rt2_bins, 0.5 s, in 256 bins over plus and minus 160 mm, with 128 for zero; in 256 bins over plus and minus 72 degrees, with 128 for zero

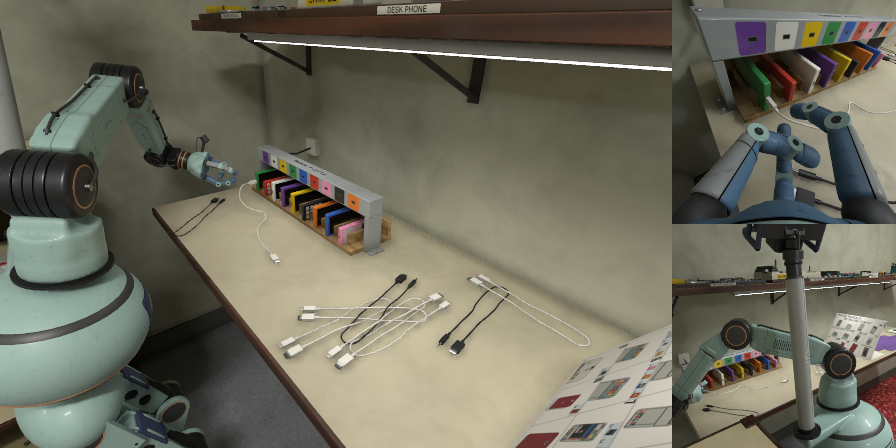R 467 383 85, 77 -57 -29, -64 -68 -35, 26, tips 0 29 102, 15 8 147, -15 9 147. Base. Camera 2 -807 536, 54 70 -46, 80 -60 1

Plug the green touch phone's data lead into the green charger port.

0 93 29 149 165 129 97 209 128 128 128 128 128 128 128 128 128 128 128 128
